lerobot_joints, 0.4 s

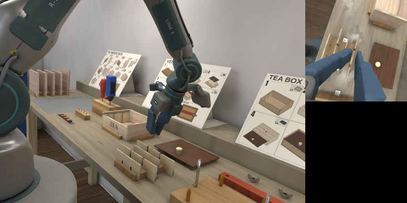R joints 49 28 115 36 45 59, 423 -291 124, 30 30 -91, 70 -71 0, 13. Torso joints 218. Base. Camera -380 -326 398, 97 7 -22, 9 -99 9
{"j1.pos": 48.8, "j2.pos": 27.7, "j3.pos": 115.1, "j4.pos": 36.3, "j5.pos": 44.9, "j6.pos": 58.7, "grip.pos": 14, "t1.pos": 217.8, "forward.pos": 0.0, "left.pos": 0.0, "turn_left.pos": 0.0}

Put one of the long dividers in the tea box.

{"j1.pos": 48.8, "j2.pos": 27.0, "j3.pos": 115.0, "j4.pos": 35.8, "j5.pos": 45.5, "j6.pos": 59.3, "grip.pos": 14, "t1.pos": 177.0, "forward.pos": 0.1, "left.pos": 0.1, "turn_left.pos": 0.0}
